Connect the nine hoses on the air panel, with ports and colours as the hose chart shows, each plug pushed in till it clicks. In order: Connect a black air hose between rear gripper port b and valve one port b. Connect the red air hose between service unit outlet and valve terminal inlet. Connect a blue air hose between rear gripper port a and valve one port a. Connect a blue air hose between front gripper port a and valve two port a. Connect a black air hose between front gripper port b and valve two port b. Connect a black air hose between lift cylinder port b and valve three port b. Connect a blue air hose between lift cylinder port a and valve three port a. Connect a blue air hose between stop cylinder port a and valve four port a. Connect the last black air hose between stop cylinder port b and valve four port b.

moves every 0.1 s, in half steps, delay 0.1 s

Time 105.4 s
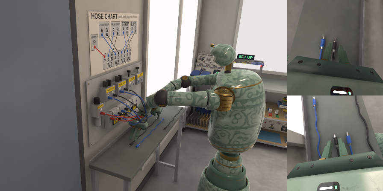C520 R535697670527577558590500457021e581623660 L488697570468577444412497547021e530615544

R504516506 L497516492
R503518503 L501518498
R500518500 L502518501
R500516500 L500516500
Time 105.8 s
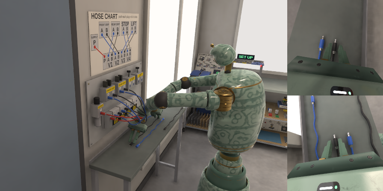C520 R535701671527577558591500458021e582625660 L488701569468577444411497546021e530618544

R501510498 L500510500
hold
hold
R500498500500500500479 L502500501500500500479
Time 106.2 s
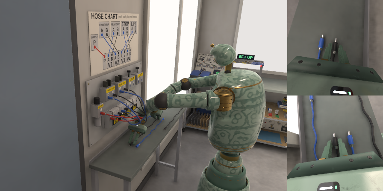C520 R535703671527577558591500458021e582628659 L488702569468576444411496546021e530620545

hold
hold
hold
hold
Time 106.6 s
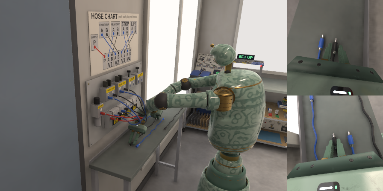C520 R535703671527577558591500458012e582628659 L488702569468576444411496546021e530620545

hold
L500500500
hold
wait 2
R500486504498496499500 L503490503499502502500
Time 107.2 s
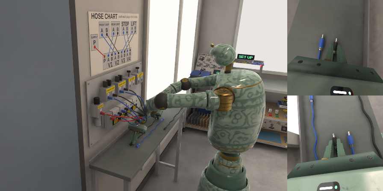C520 R535703671527577558591500458012e582628659 L488702569468576444411497546012e530620545

R499470508499490497500 L507476509496504505500
R498444514501484498500 L515454522493508510500
R497426518501476498500 L523438534490512513500
R494414519499468497500e511426550 L526430546490518513500
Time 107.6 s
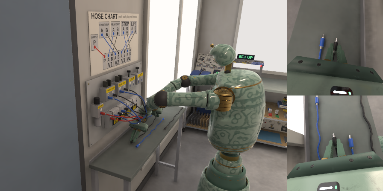C520 R534696673523577560594499465012e582621664 L489697571463574443413494549012e530616546

R492414514497466497500 L528432551491522511500
R488420503498464499500 L525438552496526509500
R485426496498464499500 L520444550498530506500
R484434487498464499500 L514454543502534501500e504466495
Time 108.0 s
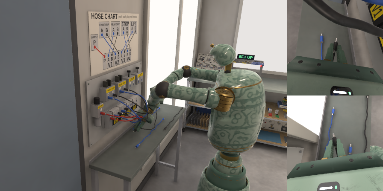C520 R532678675508577563599498490012e585605673 L495683582447567447424490564012e531605553

R484438482498466499500 L509460541503536497500e502470481
R483442478500466500500 L506466537505536498500e501476478
R485444474500466500500 L506470537506536496500
R486446472499466502500 L506474537504538495500
